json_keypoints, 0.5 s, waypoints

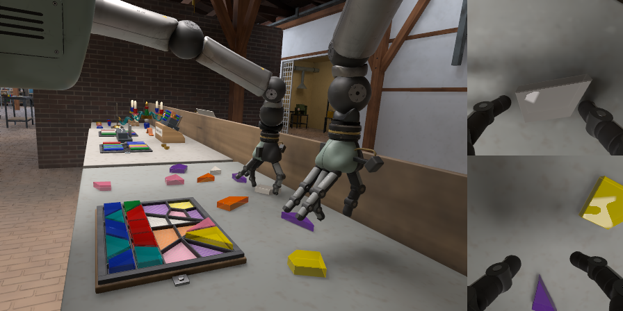R 561 -202 83, 0 0 -100, -99 15 0, 51, tips 0 -35 145, 23 102 129, 0 34 146, -23 99 132. L 669 154 22, -1 3 -100, 21 -98 -3, 71, tips 0 45 145, 23 -102 130, 0 -44 146, -23 -101 131. Base. Camera 69 -568 298, 54 82 -19, 84 -54 5
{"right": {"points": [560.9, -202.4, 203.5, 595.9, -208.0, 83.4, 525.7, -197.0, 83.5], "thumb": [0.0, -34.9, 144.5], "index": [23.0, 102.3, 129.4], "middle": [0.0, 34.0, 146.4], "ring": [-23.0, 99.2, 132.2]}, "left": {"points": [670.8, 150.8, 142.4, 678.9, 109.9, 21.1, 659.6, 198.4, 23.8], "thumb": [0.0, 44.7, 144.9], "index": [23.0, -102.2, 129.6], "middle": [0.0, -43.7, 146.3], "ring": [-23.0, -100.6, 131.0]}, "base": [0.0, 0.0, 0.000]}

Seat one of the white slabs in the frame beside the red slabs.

{"right": {"points": [561.2, -202.8, 203.2, 596.6, -208.3, 83.2, 525.7, -197.2, 83.2], "thumb": [0.0, -35.2, 144.6], "index": [23.0, 102.3, 129.8], "middle": [0.0, 34.0, 146.2], "ring": [-23.0, 103.3, 128.2]}, "left": {"points": [670.8, 150.8, 140.1, 675.8, 125.1, 19.2, 663.1, 183.2, 21.0], "thumb": [0.0, 30.2, 144.1], "index": [23.0, -97.2, 133.6], "middle": [0.0, -23.1, 144.4], "ring": [-23.0, -97.3, 134.3]}}
